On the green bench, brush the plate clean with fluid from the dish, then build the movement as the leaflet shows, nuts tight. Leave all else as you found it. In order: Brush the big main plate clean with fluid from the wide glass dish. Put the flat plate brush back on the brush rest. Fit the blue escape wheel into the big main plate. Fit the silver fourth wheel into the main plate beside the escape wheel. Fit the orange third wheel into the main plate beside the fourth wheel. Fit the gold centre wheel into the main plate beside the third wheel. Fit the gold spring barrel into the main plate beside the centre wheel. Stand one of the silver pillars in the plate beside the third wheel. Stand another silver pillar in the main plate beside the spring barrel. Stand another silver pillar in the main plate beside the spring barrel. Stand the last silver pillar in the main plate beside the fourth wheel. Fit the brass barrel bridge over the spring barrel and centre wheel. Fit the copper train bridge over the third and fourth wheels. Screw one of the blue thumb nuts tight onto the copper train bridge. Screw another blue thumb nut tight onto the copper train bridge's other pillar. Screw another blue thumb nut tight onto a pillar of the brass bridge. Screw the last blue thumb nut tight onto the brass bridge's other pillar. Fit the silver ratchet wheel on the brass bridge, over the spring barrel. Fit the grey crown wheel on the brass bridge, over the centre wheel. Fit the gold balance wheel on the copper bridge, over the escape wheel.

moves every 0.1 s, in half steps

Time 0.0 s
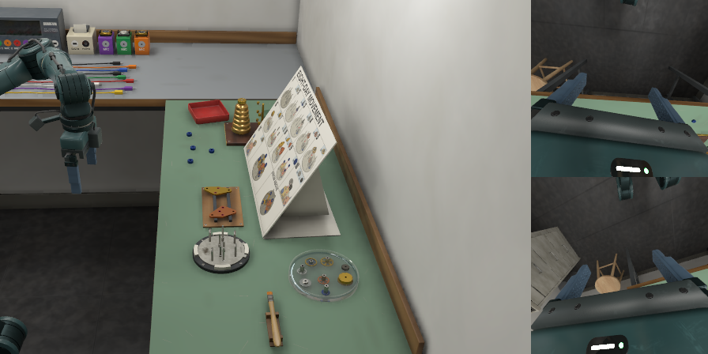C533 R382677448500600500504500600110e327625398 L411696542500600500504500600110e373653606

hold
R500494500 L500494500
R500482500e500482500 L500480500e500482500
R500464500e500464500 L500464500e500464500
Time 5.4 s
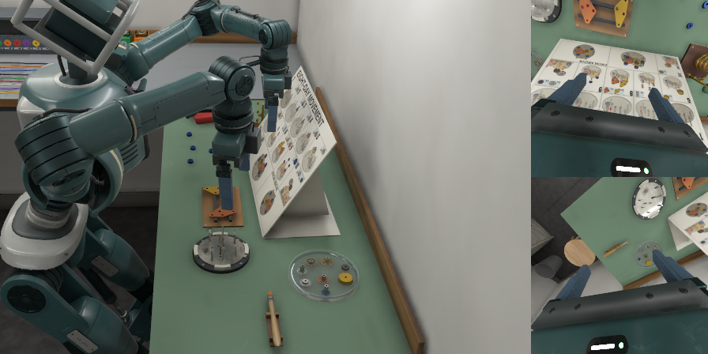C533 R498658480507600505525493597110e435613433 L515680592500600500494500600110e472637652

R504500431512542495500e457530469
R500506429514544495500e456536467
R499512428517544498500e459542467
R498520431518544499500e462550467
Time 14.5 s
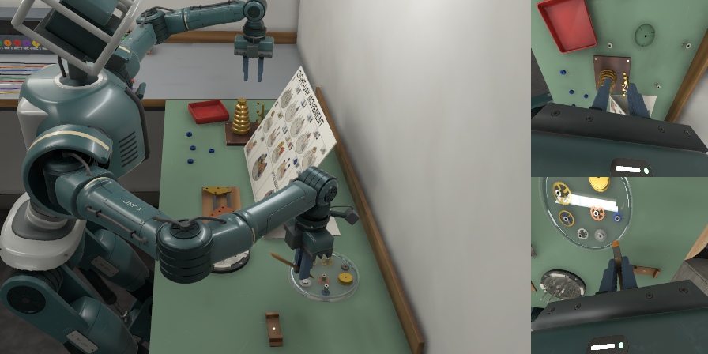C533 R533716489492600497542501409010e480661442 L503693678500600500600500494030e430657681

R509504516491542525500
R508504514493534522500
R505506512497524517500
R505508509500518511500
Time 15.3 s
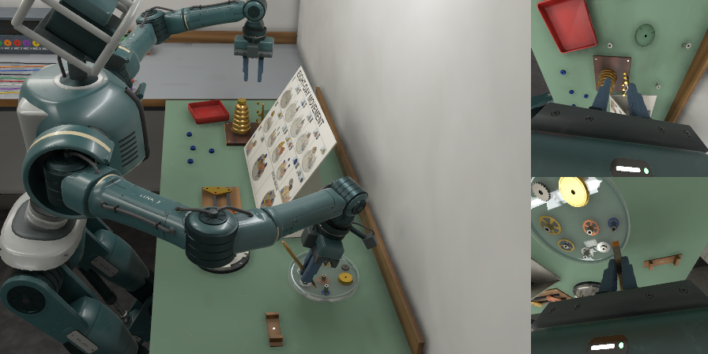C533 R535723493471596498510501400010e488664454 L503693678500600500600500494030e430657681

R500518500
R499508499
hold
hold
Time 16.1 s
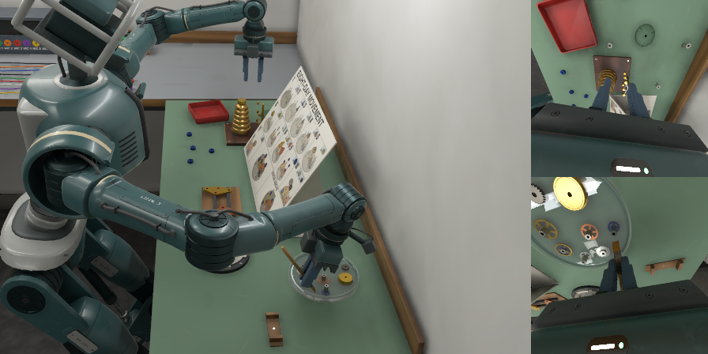C533 R535725493471596498510501401010e488666454 L503693678500600500600500494030e430657681

R500504500
R501504499
R500504500
R500504500
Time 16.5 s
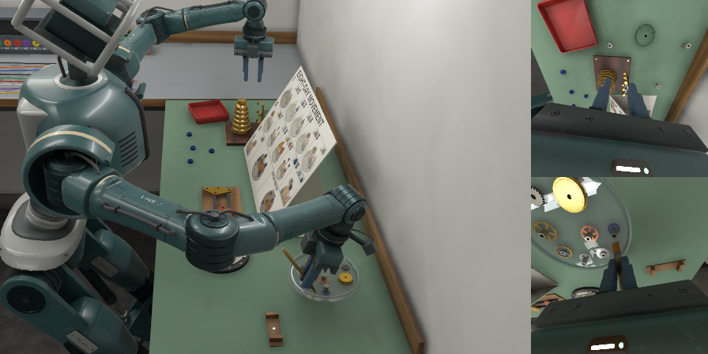C533 R535726493471596498510501401010e489666454 L503693678500600500600500494030e430657681

R500500500
hold
hold
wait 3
R499488499
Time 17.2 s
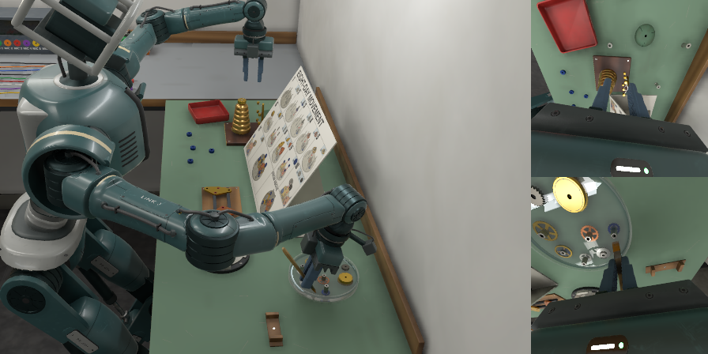C533 R535726493471596498510501401010e489666454 L503693678500600500600500494030e430657681

R497476500
R499472501
R499472501
R488470505500500503500
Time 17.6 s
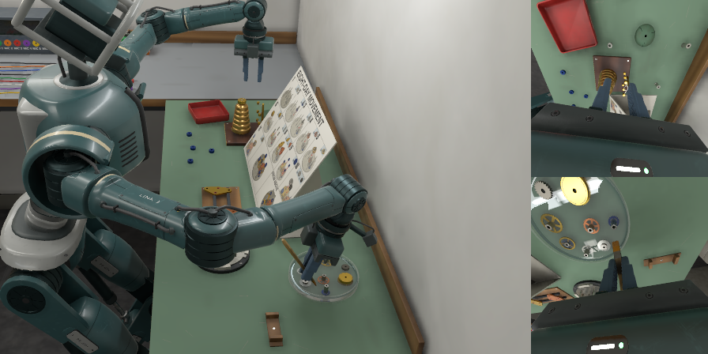C533 R534720493471596498510501401010e488664453 L503693678500600500600500494030e430657681

R475468512498500504500
R452466525498500507500
R431466537500500511500
R416468545498500513500e491476487
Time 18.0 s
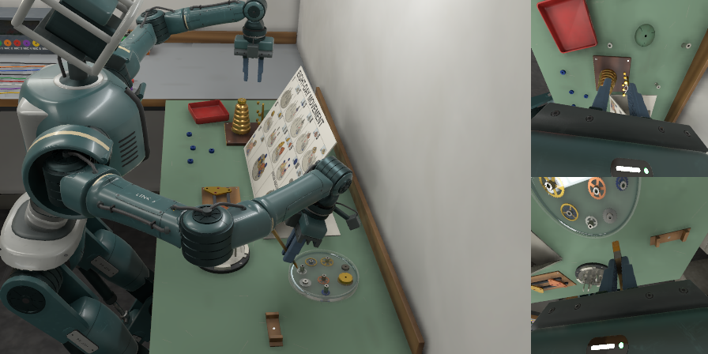C533 R522712500465594497510500400010e487661451 L503693678500600500600500494030e430657681

R409472549499500514500e495468494
R406476549499500514500e496480496
R405480550498500515500e499494499
R405482550499500514500e503502503
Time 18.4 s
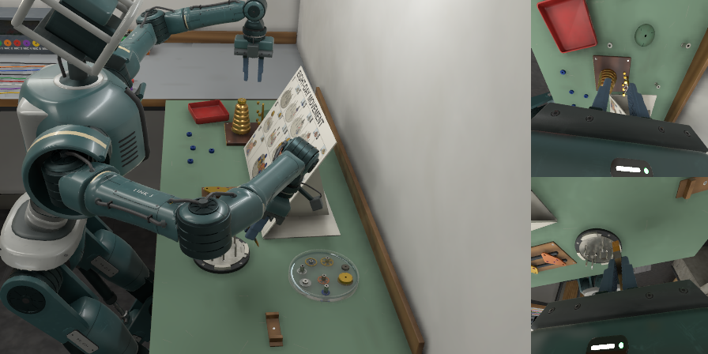C533 R502707511456590496510500401010e486656450 L503693678500600500600500493030e430657681

R405486550499500514500e505502509
R407490550499500517500
R410496550498500515500
R425502542500500511500
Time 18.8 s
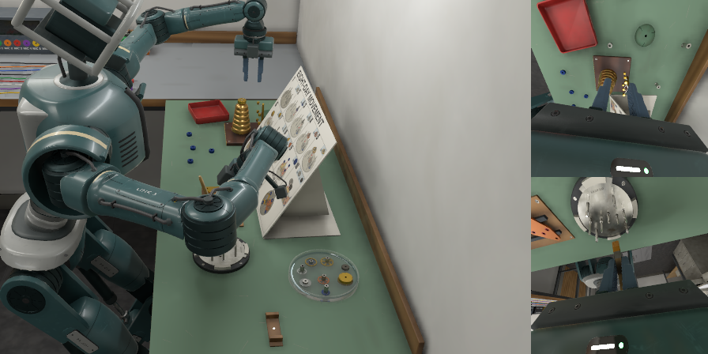C533 R482706522447585494510500401010e488657453 L503693678500600500600500494030e430657681

R444508530501500510500
R467520517
R487532507
R497546503
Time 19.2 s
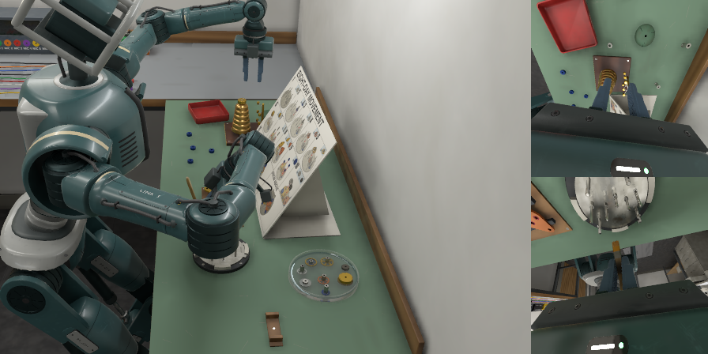C533 R476711525444583495510501401010e489660455 L503693678500600500600500494030e430657681

R500554503
R500546500
R500532500
R500518500
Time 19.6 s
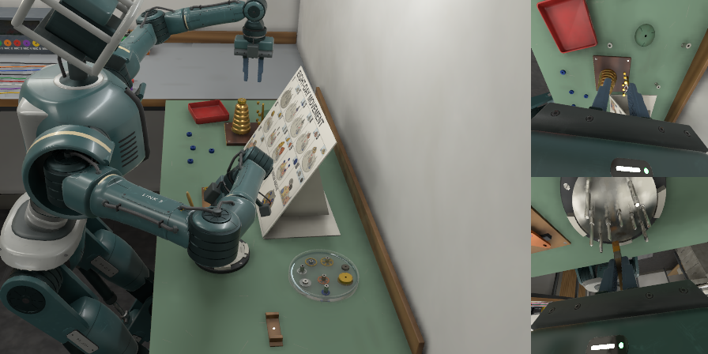C533 R476720525444583495510501401010e489665455 L503693678500600500600500494030e430657681

hold
hold
hold
hold
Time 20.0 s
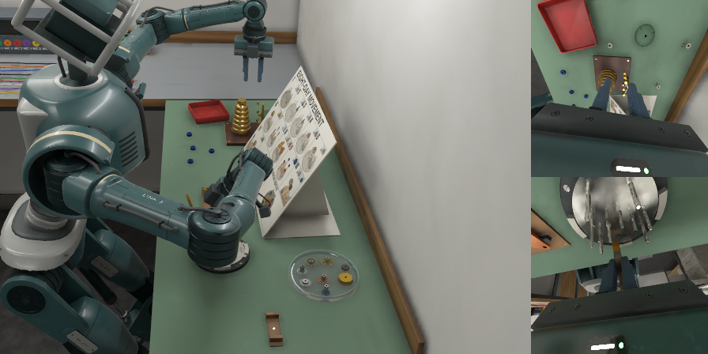C533 R476720525444583495510501401010e489665455 L503693678500600500600500494030e430657681

hold
hold
R499502501
R497506503
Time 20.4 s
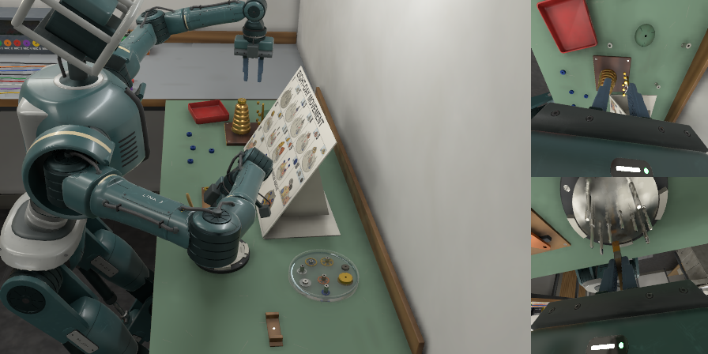C533 R475721525444583495510501401010e489665456 L503693678500600500600500494030e430657681

R497508503
hold
R500504500
hold
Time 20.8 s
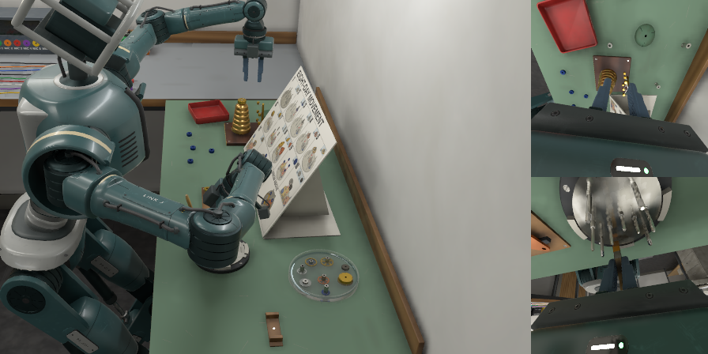C533 R475722525444583495510501401010e489666456 L503693678500600500600500494030e430657681

R500504500
hold
R500504500
hold
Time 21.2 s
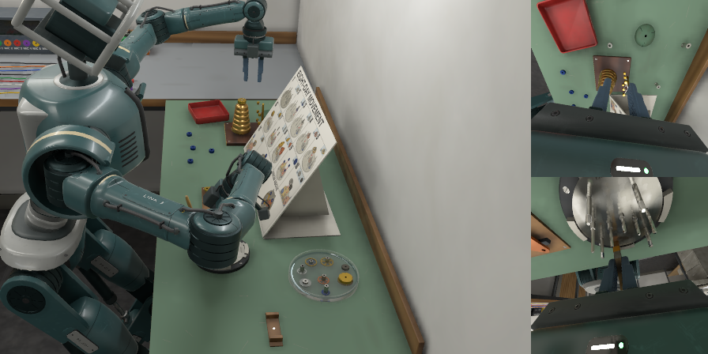C533 R475722526444583495510501401010e489667456 L503693678500600500600500494030e430657681

R500504500
R500500500
hold
hold
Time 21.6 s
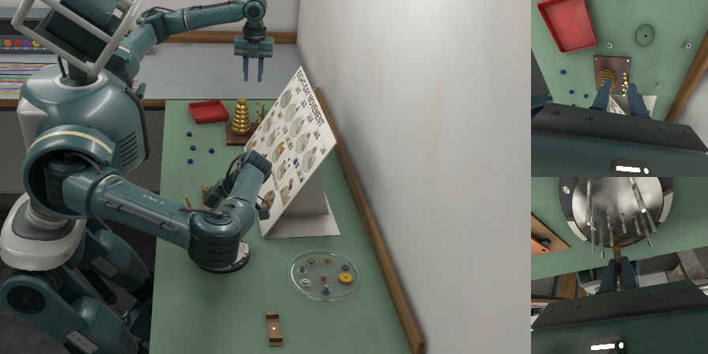C533 R475722526444583495510501401010e489667456 L503693678500600500600500494030e430657681

hold
hold
hold
R502500485500502500500
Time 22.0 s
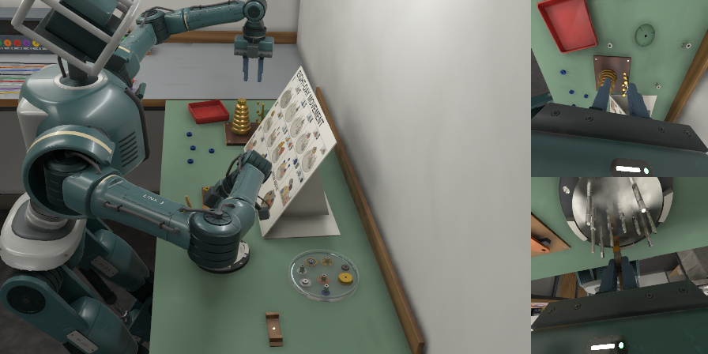C533 R475722525444583495510501401010e489667456 L503693678500600500600500494030e430657681

R503502468
R503502462499500501500
R503502468
R500502494
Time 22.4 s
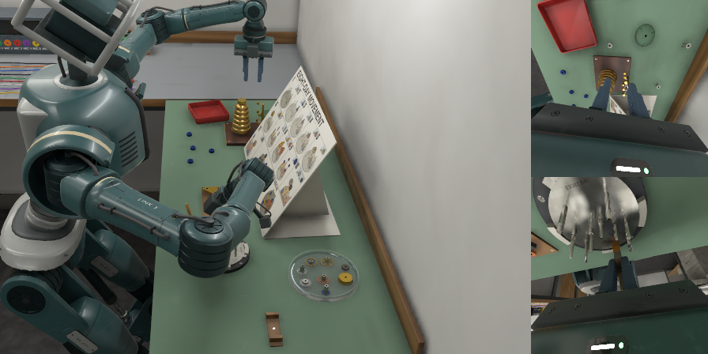C533 R476722519444583495509501400010e486666450 L503693678500600500600500494030e430657681

R498502521
R496502537
R496502534
R498502507
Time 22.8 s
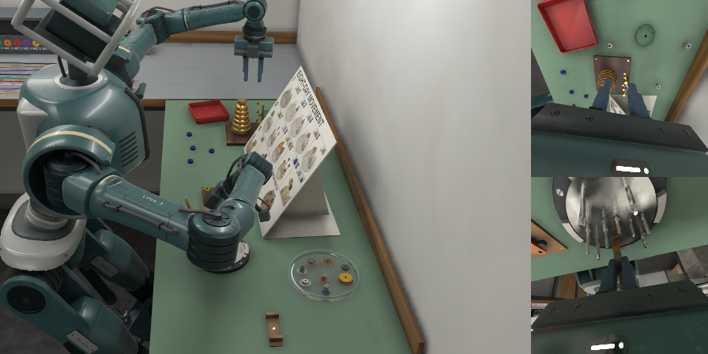C533 R475722524444583494510500400010e489667455 L503693678500600500600500494030e430657681

R501502480
R503502465
R503502468
R500502494
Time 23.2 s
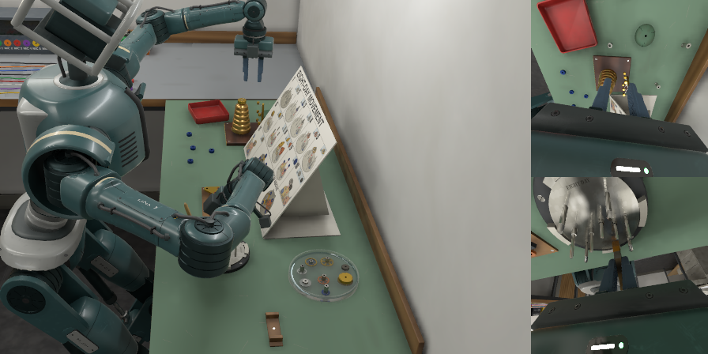C533 R476722519444583495510501400010e486667450 L503693678500600500600500494030e430657681

R498502521
R496502534
R496502534
R498502507
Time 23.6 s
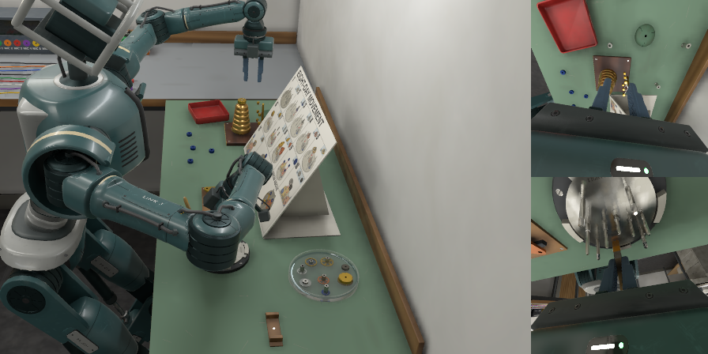C533 R475722524444582494510500400010e489667455 L503693678500600500600500494030e430657681

R501502480
R503502465
R503502468
R502502493
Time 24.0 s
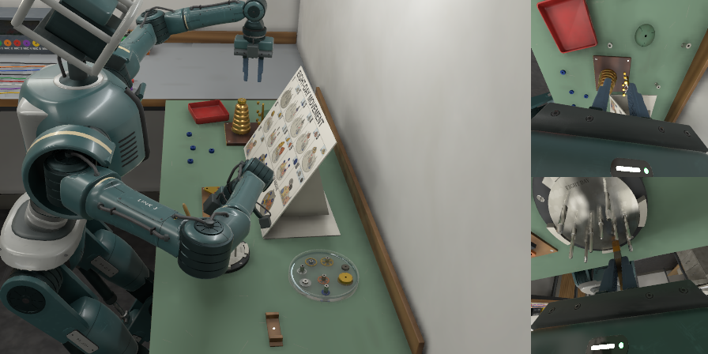C533 R476722519444583495510501400010e486667450 L503693678500600500600500494030e430657681

R498502521
R496502537
R496502534
R500502508
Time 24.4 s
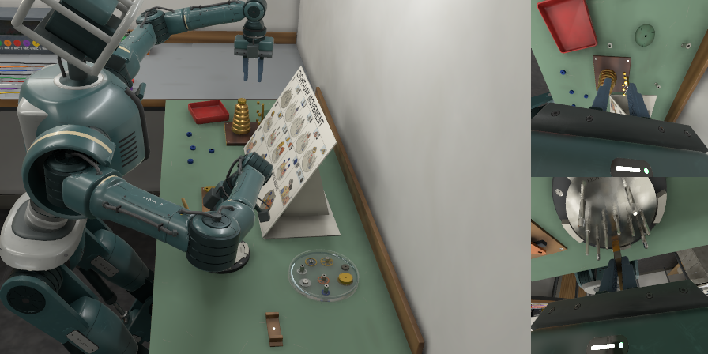C533 R475723524444583494510500400010e489667455 L503693678500600500600500494030e430657681

R502502482
R503502465
R503502465
R500502492
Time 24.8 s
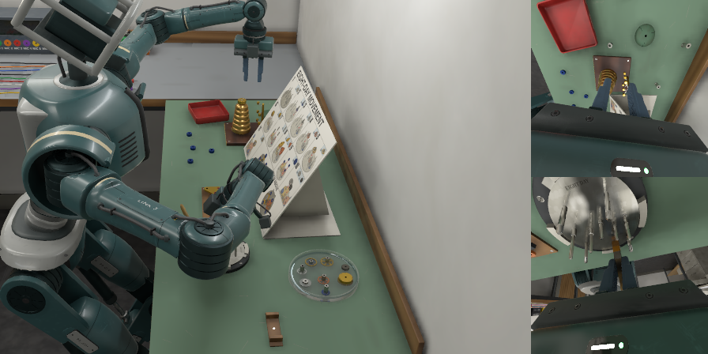C533 R476723518444583495510501400010e486667450 L503693678500600500600500494030e430657681

R498502521e512494519
R496502537
R496502534
R500502508
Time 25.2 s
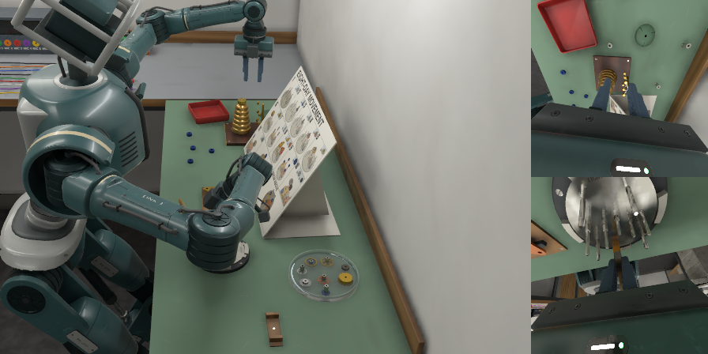C533 R475723524444583494510500400010e489667455 L503693678500600500600500494030e430657681

R502502479
R503502465
R503502468
R502502493
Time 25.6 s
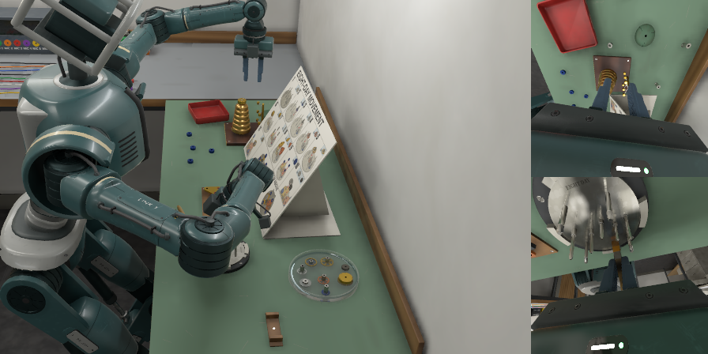C533 R476723519444583495510501400010e486666450 L503693678500600500600500494030e430657681

R499502520
R497502535
R496502534
R497502508
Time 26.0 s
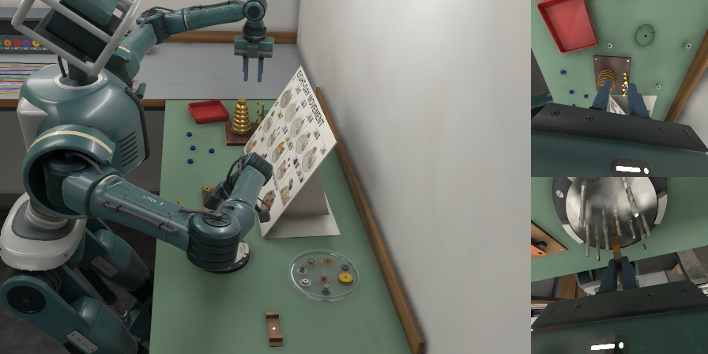C533 R475723524444583494510499400010e489667455 L503693678500600500600500494030e430657681

R501502480
R503502465
R503502468
R500502492
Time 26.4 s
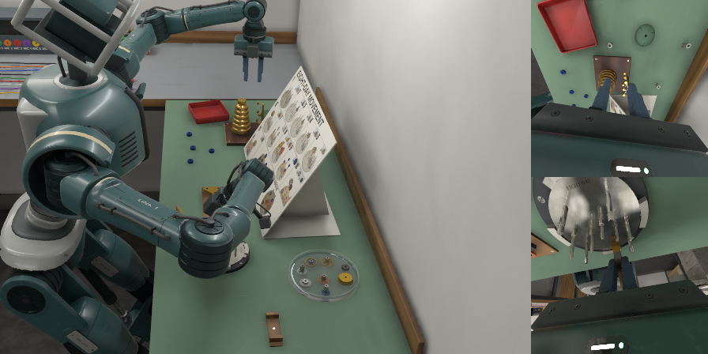C533 R476723519444583495510501400010e486667450 L503693678500600500600500494030e430657681

R498502518
R496502537
R496502537
R496502523
